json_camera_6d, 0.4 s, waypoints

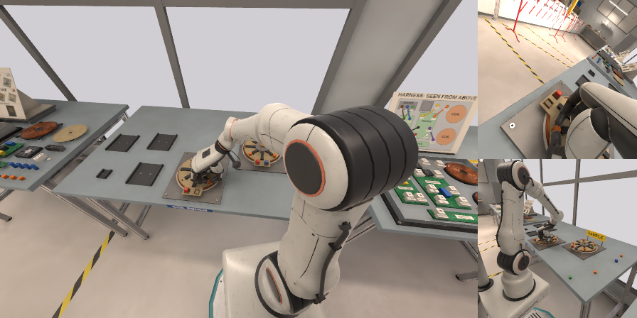R -137 105 724, 0 68 73, -99 11 -10, 3, tips 25 48 155, 26 81 158, 9 64 89, -15 60 80, -31 59 72. Base. Head -8 47. Camera 631, 0 -68 -73
{"arm": {"position": [-0.137, 0.105, 0.724], "rotation": [0.145, 0.723, -0.676, -0.989, 0.108, -0.097], "gripper": 0.003, "thumb": [0.025, 0.048, 0.155], "index": [0.026, 0.081, 0.158], "middle": [0.009, 0.064, 0.089], "ring": [-0.015, 0.060, 0.080], "little": [-0.031, 0.059, 0.072]}, "base": [0.000, 0.000, 0.000], "head": [-0.140, 0.819]}

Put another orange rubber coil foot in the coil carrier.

{"arm": {"position": [-0.137, 0.104, 0.724], "rotation": [0.145, 0.722, -0.676, -0.989, 0.108, -0.097], "gripper": 0.015, "thumb": [0.025, 0.039, 0.155], "index": [0.024, 0.093, 0.156], "middle": [0.009, 0.063, 0.095], "ring": [-0.015, 0.060, 0.084], "little": [-0.030, 0.057, 0.077]}, "base": [0.000, 0.000, 0.000], "head": [-0.138, 0.820]}
